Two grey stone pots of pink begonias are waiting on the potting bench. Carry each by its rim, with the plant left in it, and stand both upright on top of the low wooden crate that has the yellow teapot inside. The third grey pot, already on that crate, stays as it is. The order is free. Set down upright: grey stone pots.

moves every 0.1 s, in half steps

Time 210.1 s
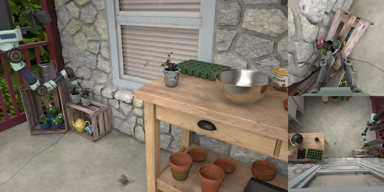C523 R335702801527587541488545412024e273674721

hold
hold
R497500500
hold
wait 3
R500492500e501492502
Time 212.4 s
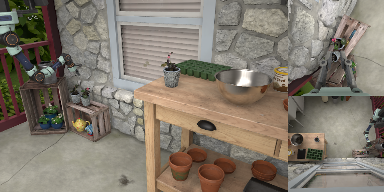C523 R335670801527587541488545412024e273643722

R500460500e500458500
R500460500e500458500
R500458500e500458500
R500458500e500458500
R500458500e500458500
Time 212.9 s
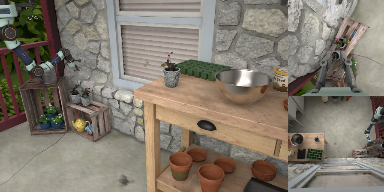C523 R335658801527587541488545412024e273632722

R500462500e500458500
R500468500e499458498
R500480500e498470497
hold
hold
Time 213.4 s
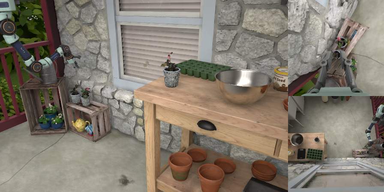C523 R335652801527587541488545412024e272623721

hold
hold
R500498500
hold
B501497499
B503492498
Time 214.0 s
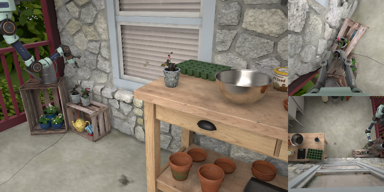C523 R335651801527587541488545412024e273624721

B505485497
B507477496
B509470494
B511464492
B513458491
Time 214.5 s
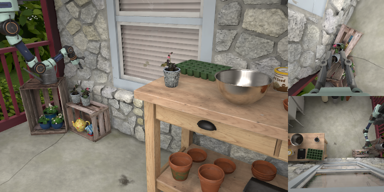C523 R349651788527587541486545412024e283624711

B514453490
B516449489
B517443488
B518440488
B519437487
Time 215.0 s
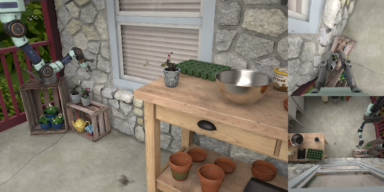C523 R376652761529587539482545413024e306624688

B520435486
B521431486
B521431486
B521431486
B521431485
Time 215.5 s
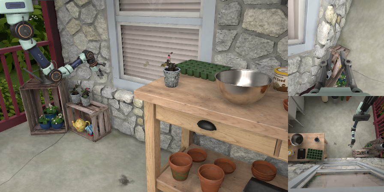C523 R407651728531587538478545414024e333624659

B520433486
B520433486
B519438487
B518441487
B517445488
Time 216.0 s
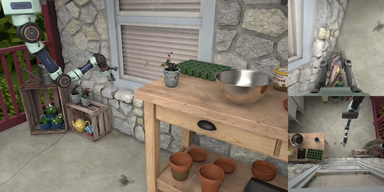C523 R432651698533587536474545415024e357624629

B516448489
B514454491
B512461492
R498500501 B510466493
B508473494
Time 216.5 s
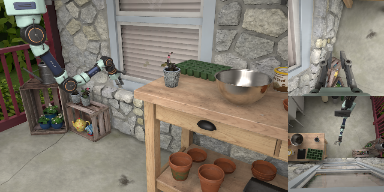C523 R451651674534587535471545416024e373624608

B507478496
B505485497
B502493498
hold
hold
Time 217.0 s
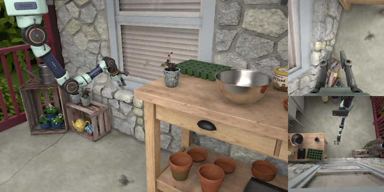C523 R455651667535587535470545416024e377624602

hold
hold
R512488486497510502500
R526474472494522505500
R540460458491536505500
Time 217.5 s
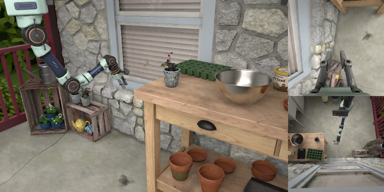C523 R459648663536589528459542419024e379623603

R548448448491544505500
R557442439491550505500
R563436432493556503500
R562432430496558501500
R562432430499558498500
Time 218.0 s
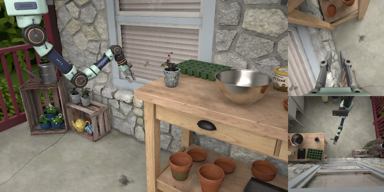C523 R475631646542591504425537446024e392615608

R560432431502556496500
R559432433503554495500
R559432433506552495500
R557432434509552493500
R556432432511552491500
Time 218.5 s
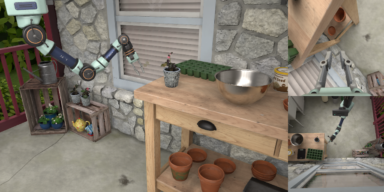C523 R491613628544589489410543491024e406605608

R555430431512552490500
R554430433515550490500
R553430435517550489500
R553428432518550488500
R552430433520548489500
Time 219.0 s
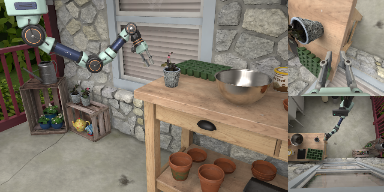C523 R504596612545587482420548535024e420591603

R547438440520542489500
R540444448518536491500
R529456459514528492500
R522468473511520494500
R512486486506510498500
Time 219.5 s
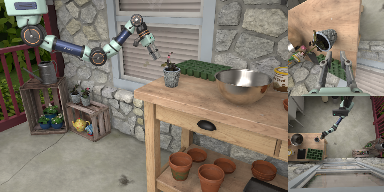C523 R515582599545587482440545566024e429579597

R503494495502504499500
hold
hold
R515516493
R530532486
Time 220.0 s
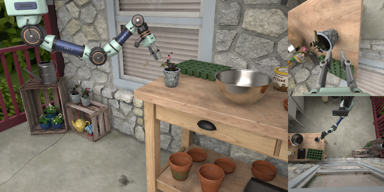C523 R517584598545587481440545566024e429578597

R538542480498500501500
R538542480
R532538482
R520528487
R509514493
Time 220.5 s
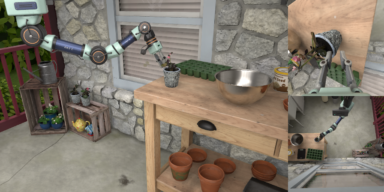C523 R525593593545587481440545566024e431576594

hold
hold
hold
R502502499
R502504496
R501506494
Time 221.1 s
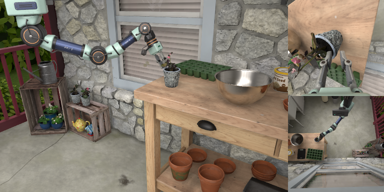C523 R525594593545587481440545566024e431576593

R501510494
R503510498
R506510498
R506510498
R503510498502498499500
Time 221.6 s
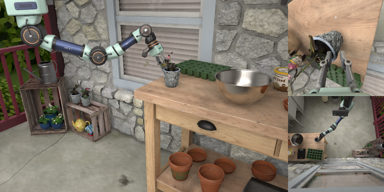C523 R526596592545587481440545566024e431576593

R503508498504498502500
R503508498507500505500
R506502498510500510500
R505500496516500513492
R506496495517500515500
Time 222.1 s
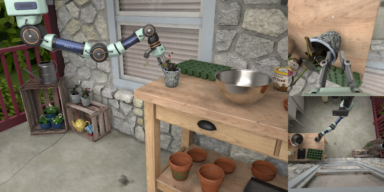C523 R527598591539591488437536569022e433571590

R503496495516500513500
hold
hold
hold
R500498500500500500484
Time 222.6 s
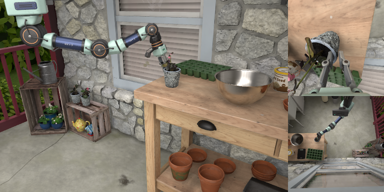C523 R527597591534594494435527571015e435565588

hold
hold
hold
hold
hold
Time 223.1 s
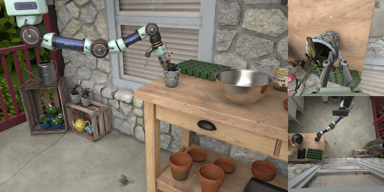C523 R527597591533594495435527571011e435565588

R502488499
R500474500
R497454505499498498500
R488446514499496498500
R473448527499494498500
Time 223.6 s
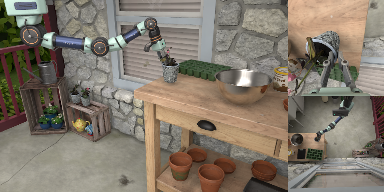C523 R525588593533594496434526570011e436562588

R462460533499492498500
R462476533499492498500
R472488525500494500500
R486494514
hold
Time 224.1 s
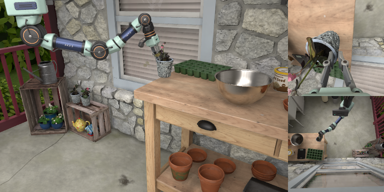C523 R517584599533595498430526567011e434569592

R500496500
R500496500498500497500
hold
hold
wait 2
R503496500
